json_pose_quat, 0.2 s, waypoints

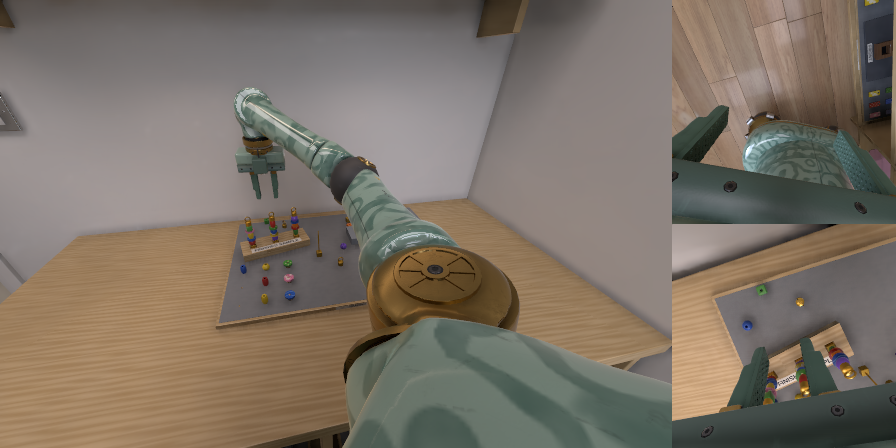R 495 -638 993, 4 -8 -100, -91 -42 0, 34. L 385 147 582, 0 0 -100, 0 -100 0, 110. Base. Head -74 32. Camera 140 -86 1286, 24 -82 -53, -96 -28 0
{"right": {"position": [0.495, -0.638, 0.993], "rotation": [0.024, 0.841, -0.539, 0.036], "gripper": 0.034}, "left": {"position": [0.385, 0.147, 0.582], "rotation": [0.001, -1.000, 0.000, 0.000], "gripper": 0.110}, "base": [0.000, 0.000, 0.000], "head": [-1.283, 0.553]}

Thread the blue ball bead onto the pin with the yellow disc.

{"right": {"position": [0.538, -0.627, 0.978], "rotation": [0.027, 0.838, -0.544, 0.043]}, "left": {"position": [0.384, 0.147, 0.582], "rotation": [0.000, -1.000, 0.000, 0.000]}, "head": [-1.281, 0.554]}
